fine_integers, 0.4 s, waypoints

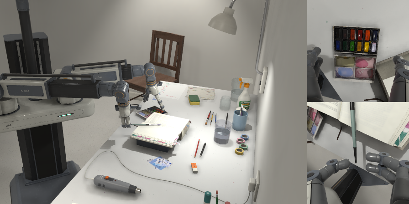R 374 395 102, -33 25 -91, 83 -38 -41, 28, tips 0 -23 130, 12 22 131, -12 22 131. L 182 649 67, -8 19 -98, 97 26 -2, 126, tips 0 82 142, 12 -81 143, -12 -81 143. Camera 1662 -118 872, -80 41 -43, 44 90 3
37421,39489,10235,-23116,-14560,2065,2812,0,-2326,12973,1151,2196,13085,-1152,2196,13085,18207,64856,6650,-18038,-23454,-1595,12610,0,8167,14204,1152,-8062,14266,-1152,-8061,14266

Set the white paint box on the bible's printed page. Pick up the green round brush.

35481,40034,7183,-23102,-14550,2010,2056,0,-1887,12829,1151,1753,12943,-1151,1752,12943,17335,65126,3058,-18036,-23457,-1595,12610,0,7932,14283,1151,-7879,14357,-1151,-7878,14357
